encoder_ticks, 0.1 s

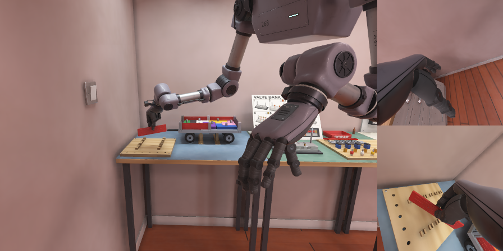R joints -4 24 86 -14 -76 85, 389 -535 116, 0 -2 -100, 20 -98 2, 0, tips 15 39 123, 21 53 125, 5 53 125, -12 42 56, -28 40 51. L joints -22 7 134 1 -76 0, 340 301 222, -1 9 -100, -100 4 2, 96, tips 15 12 123, 26 -105 124, 5 -106 125, -16 -106 122, -40 -102 103. Torso joints 649. Base. Camera 620 599 415, -35 -90 -24, -93 36 0
2000,2319,3030,1884,1183,3011,0,15,39,123,21,53,125,5,53,125,-12,42,56,-28,40,51,1795,2124,3575,2057,1185,2052,96,15,12,123,26,-105,124,5,-106,125,-16,-106,122,-40,-102,103,649,0,0,2048

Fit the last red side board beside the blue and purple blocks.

1931,2349,3099,1923,1265,2913,0,16,50,120,21,48,123,5,49,123,-12,42,57,-27,39,51,1795,2123,3575,2056,1185,2051,96,15,12,123,26,-105,124,5,-106,125,-16,-106,122,-40,-102,103,649,0,0,2048
